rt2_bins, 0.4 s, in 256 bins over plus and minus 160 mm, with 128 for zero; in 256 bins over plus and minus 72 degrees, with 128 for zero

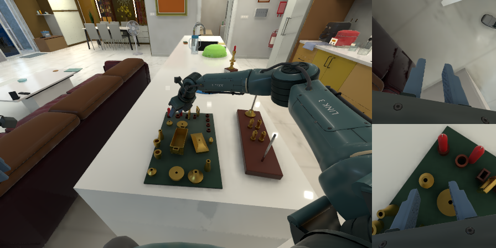R 674 -207 96, 47 20 -86, 38 -92 -1, 44. L 530 361 121, 0 1 -100, -97 -25 0, 27. Base. Head -22 38. Camera 109 -32 487, 73 -29 -62, -37 -93 0

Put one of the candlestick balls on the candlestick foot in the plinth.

0 142 147 104 127 128 131 152 128 128 128 128 128 128 193 128 128 128 128 128
